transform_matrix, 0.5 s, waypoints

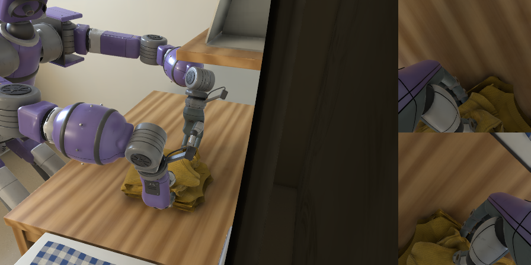R 663 -121 69, -15 85 -51, 7 -50 -86, 20, tips 15 30 124, 21 64 125, 3 64 125, -13 63 121. L 637 46 66, 11 -86 -50, 15 -48 86, 20, tips 16 -29 124, 21 -64 125, 4 -64 125, -13 -62 122. Base. Camera 965 -698 592, -33 81 -49, 92 39 3
right matrix: 0.985 0.073 -0.154 0.663 0.170 -0.502 0.848 -0.121 -0.015 -0.862 -0.507 0.069; gripper: 0.020; thumb: 0.015 0.030 0.124; index: 0.021 0.064 0.125; middle: 0.003 0.064 0.125; ring: -0.013 0.063 0.121
left matrix: 0.982 0.150 0.113 0.637 0.172 -0.482 -0.859 0.046 -0.074 0.863 -0.499 0.066; gripper: 0.020; thumb: 0.016 -0.029 0.124; index: 0.021 -0.064 0.125; middle: 0.004 -0.064 0.125; ring: -0.013 -0.062 0.122
base: 0.000 0.000 0.000

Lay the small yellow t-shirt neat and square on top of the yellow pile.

right matrix: 0.986 0.094 -0.141 0.665 0.169 -0.501 0.849 -0.133 0.009 -0.860 -0.510 0.069; gripper: 0.017; thumb: 0.015 0.030 0.125; index: 0.021 0.063 0.125; middle: 0.004 0.063 0.125; ring: -0.013 0.064 0.121
left matrix: 0.984 0.130 0.123 0.635 0.171 -0.483 -0.859 0.057 -0.052 0.866 -0.498 0.066; gripper: 0.004; thumb: 0.016 -0.038 0.123; index: 0.021 -0.062 0.125; middle: 0.004 -0.063 0.125; ring: -0.013 -0.060 0.122
